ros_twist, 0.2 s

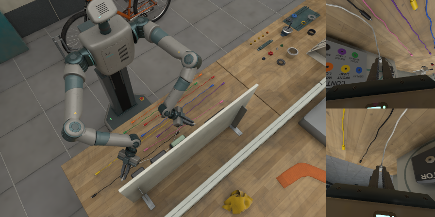R 698 -397 945, 31 -64 -70, 90 44 1, 12. L 691 173 952, 46 54 -71, -76 65 0, 12. Base. Camera 1099 -351 2341, -39 28 -88, 62 79 -3

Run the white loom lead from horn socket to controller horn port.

right_twist: {linear: {x: -0.011, y: 0.045, z: 0.154}, angular: {x: 0.02, y: 0.04, z: 0.68}}
right_gripper: {position: 0.000}
left_twist: {linear: {x: -0.008, y: -0.107, z: 0.048}, angular: {x: 0.01, y: 0.02, z: -0.52}}
left_gripper: {position: 0.000}
cmd_vel: {linear: {x: 0.000, y: 0.000}, angular: {z: 0.00}}
